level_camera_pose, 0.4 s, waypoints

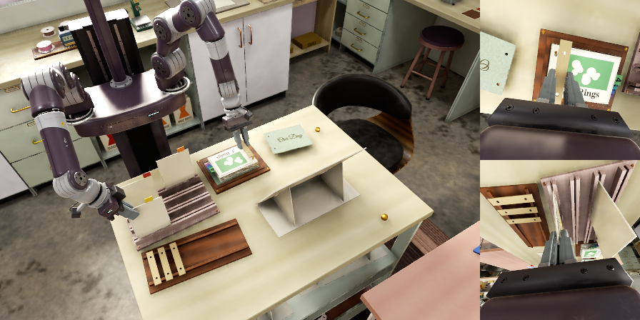R -372 860 599, 42 89 18, -47 5 88, 7. L -39 925 942, 19 92 -33, -88 1 -47, 19. Base. Camera 1011, -4 73 68, 100 6 0
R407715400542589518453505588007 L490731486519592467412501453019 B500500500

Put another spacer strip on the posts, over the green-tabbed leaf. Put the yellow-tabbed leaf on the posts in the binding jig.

R407715400542589518453505588000 L493731487519592467412501453000
